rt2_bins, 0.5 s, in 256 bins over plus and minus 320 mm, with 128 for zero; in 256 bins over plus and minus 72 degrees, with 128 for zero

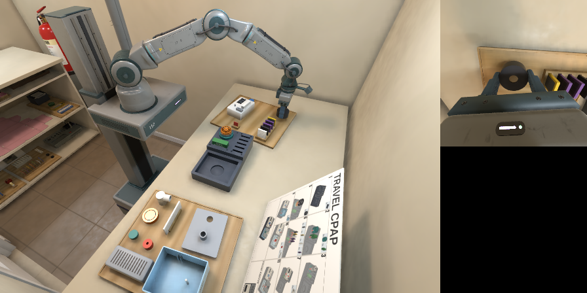R 644 326 50, 0 1 -100, 1 -100 -1, 58. Base. Camera 749 -572 679, -32 63 -71, 90 43 -2

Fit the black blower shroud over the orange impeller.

0 105 92 149 128 128 128 130 128 128 128
